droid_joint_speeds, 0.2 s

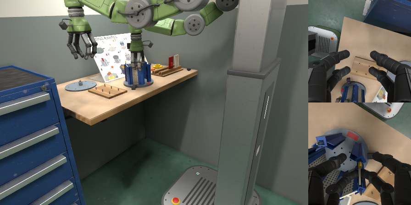R joints -23 1 40 62 133 129 37, 495 -21 913, 0 0 -100, -49 87 0, 48, tips 18 -32 147, 18 32 147, -18 7 146, -18 -8 146. L joints 15 -12 74 54 68 -157 -114, 487 310 1036, -1 0 -100, 97 24 -1, 38, tips 18 27 146, 18 -27 146, -18 -26 146, -18 27 147. Torso joints 814. Base. Camera -286 790 1179, 59 -71 -40, -78 -63 -4

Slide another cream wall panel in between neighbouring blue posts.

[0.00, 0.00, 0.00, 0.00, 0.00, -0.01, 0.01, 0.62, 0.000, 0.000, 0.000, 0.000, 0.000, 0.000, 0.000, 0.036, 0.016, 0.000, -0.035, 0.013, 0.00, 0.00, 0.00, 0.00, 0.00, 0.00, 0.00, 0.70, 0.000, 0.000, 0.000, 0.000, 0.000, 0.000, 0.000, 0.000, 0.000, 0.000, 0.000, 0.000, 0.000, 0.000, 0.000, 0.00]
